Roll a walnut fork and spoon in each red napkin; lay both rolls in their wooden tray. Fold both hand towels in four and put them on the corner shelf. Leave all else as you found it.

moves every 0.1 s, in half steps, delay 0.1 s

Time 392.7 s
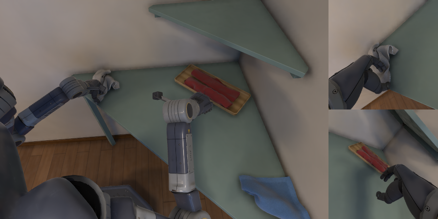C554 R519662359510599514558483579040t515519624i524574625m506574625r490540566l478539560e506655263 L406693408500600506498506400039t515480625i523427626m507426625r490460567l479461560e341665338

L498508500
hold
Li501499500
hold
L498506498
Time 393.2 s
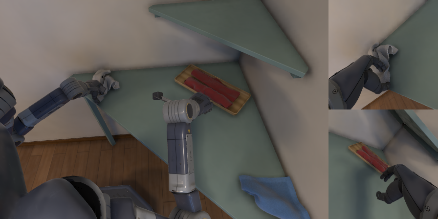C554 R519662359510599514558483579040t515519624i524574625m506574625r490540566l478539560e506655263 L406694408500600506498506400039t515481624i524427625m507426625r490460567l479461560e340664338

Lt500499500
Lt500495500i500504500m500505500
hold
Lt500495500i500505500
Lt500495500i500505500m500505500
Li500505500m500505500
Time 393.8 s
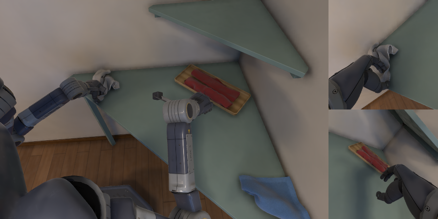C554 R519662359510599514558483579040t515519624i524574625m506574625r490540566l478539560e506655263 L406694408500600506498506400033t515477624i524428625m507430625r490460567l479461560e340664338

Lt500496500i500505500
Lt500496500i500506500m500505500
Lt500495500i500506500m500505500
Li499506500m500505500
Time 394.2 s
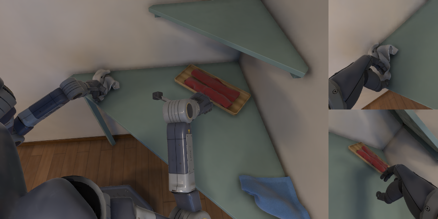C554 R519662359510599514558483579040t515519624i524574625m506574625r490540566l478539560e506655263 L406693408501600506498506400024t515472624i524432626m507435625r490460567l479461560e340664338

Lt500496500i499507500m500505500
Lt500495500i499507500m500505500
Li500502499m500506500
Lt500495500m500506500
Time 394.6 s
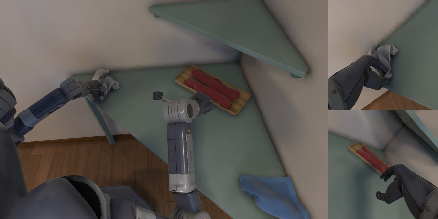C554 R519662359510599514558483579040t515519624i524574625m506574625r490540566l478539560e506655263 L406693408501600507498507400014t515467625i524437626m507441626r490460567l479461560e340664338

Lt500495500m500506500
Lt500495500m499507499
Lt500494499i500499500m499507499
Lt500493500m499502499
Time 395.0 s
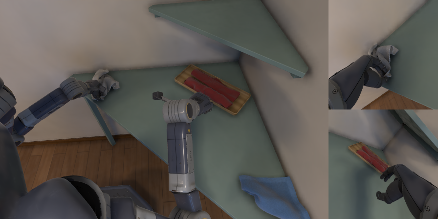C554 R519662359510599514558483579040t515519624i524574625m506574625r490540566l478539560e506655263 L406693408501600506498506400006t515463625i524438625m507446626r490460567l479461560e340664338

Lt500492499
Lt500493497i500501500m500505497r500500499
Lt501486494i499505499m500510496r500500497l500500498
Lt502479491i499509498m499514494l500500497
